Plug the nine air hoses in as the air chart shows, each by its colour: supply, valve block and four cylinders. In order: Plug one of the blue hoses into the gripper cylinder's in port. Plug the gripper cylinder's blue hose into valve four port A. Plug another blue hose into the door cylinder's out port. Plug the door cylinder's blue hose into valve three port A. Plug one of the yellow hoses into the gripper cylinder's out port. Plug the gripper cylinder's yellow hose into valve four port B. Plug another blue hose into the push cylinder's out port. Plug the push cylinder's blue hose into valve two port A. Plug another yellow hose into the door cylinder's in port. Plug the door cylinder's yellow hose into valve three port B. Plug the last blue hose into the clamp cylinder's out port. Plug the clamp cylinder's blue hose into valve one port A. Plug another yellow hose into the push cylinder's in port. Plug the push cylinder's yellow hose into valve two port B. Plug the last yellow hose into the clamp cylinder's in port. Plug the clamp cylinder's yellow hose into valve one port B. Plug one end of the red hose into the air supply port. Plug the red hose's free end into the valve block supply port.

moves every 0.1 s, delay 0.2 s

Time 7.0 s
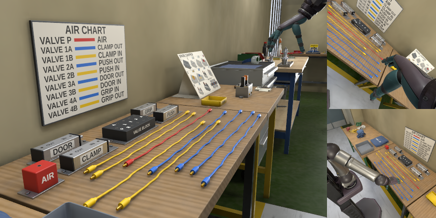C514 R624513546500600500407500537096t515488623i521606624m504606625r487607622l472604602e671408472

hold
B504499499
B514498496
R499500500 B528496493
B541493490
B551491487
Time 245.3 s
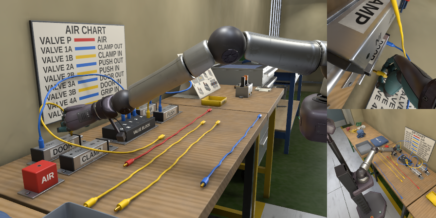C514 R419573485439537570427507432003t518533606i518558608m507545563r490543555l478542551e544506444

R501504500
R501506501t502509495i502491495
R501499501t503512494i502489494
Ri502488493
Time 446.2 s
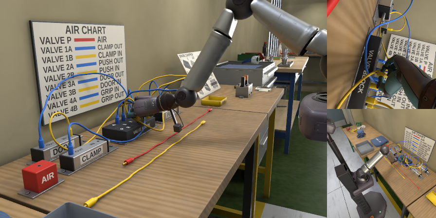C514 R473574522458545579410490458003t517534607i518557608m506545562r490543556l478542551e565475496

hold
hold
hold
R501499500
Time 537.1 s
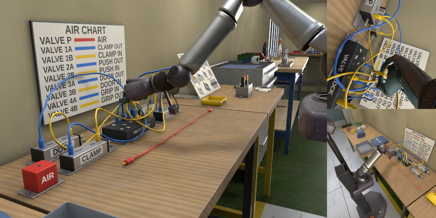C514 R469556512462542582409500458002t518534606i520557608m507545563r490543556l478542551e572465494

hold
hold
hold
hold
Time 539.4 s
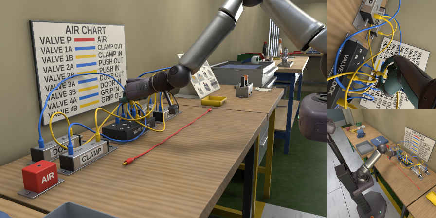C514 R469556512462542582409500459003t518534606i520557608m507545563r490543556l478542551e572465494

hold
hold
hold
hold
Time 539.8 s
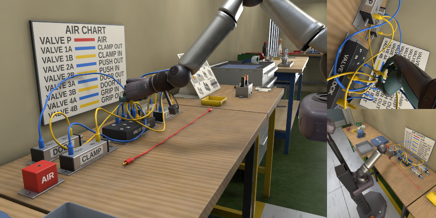C514 R469556512462542582409500459002t519534606i519557608m507545563r490543556l478542551e572465494

hold
R503504496
R505510492
R507519488
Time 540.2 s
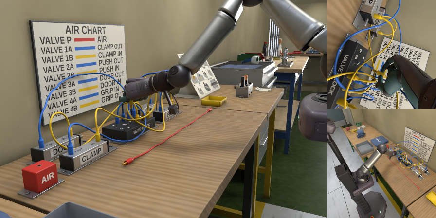C514 R469556512462542582409500459002t519534606i519557608m507545563r490543556l478542551e572465494

R507526488501499500500
R506529491
R504528495
R502522499
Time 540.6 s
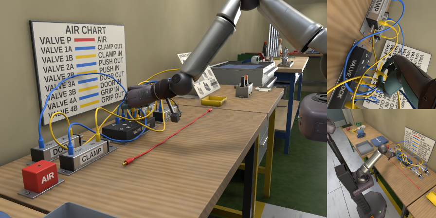C514 R471564508462542582409500458002t519534606i519557608m507545563r490543556l478542551e568470494

R501516500
Rt501515493e496509506
R501503500
hold
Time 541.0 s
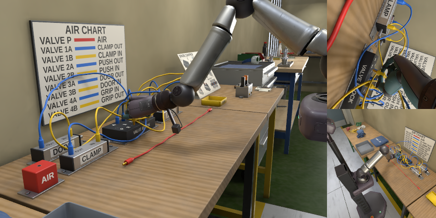C514 R472571508462542583409500458002t519534606i519557608m507545563r490543556l478542551e565474495

hold
hold
hold
hold
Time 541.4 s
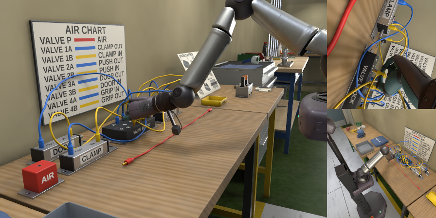C514 R472571508462542583409501458002t519534606i519557608m507545563r490543556l478542551e565475496

hold
hold
R500499504501500500500
R498499507503500499500
R496499511506500499500
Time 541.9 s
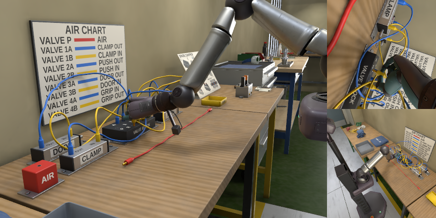C514 R471571508462541583409501458002t519534606i519557608m507545563r490543556l478542551e565475496

R495499512507500498500
R496499511506500499500
R497499508504500499500
hold
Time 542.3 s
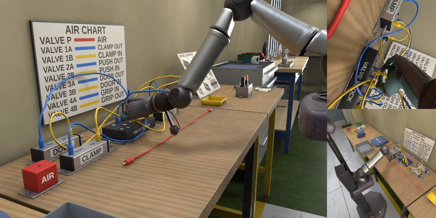C514 R470571511463537585409505458002t519534606i519557608m507545563r490543556l478542551e564476495

hold
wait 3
R501499501501500500500
R501501501501500499500
R501503500502500498500
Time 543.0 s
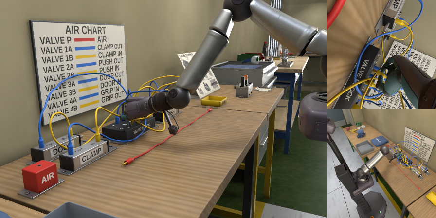C514 R469571513463535586409506458002t519534606i519557608m507545563r490543556l478542551e563476495

R501504500
R501503500
R501502500500500499500
R501502500
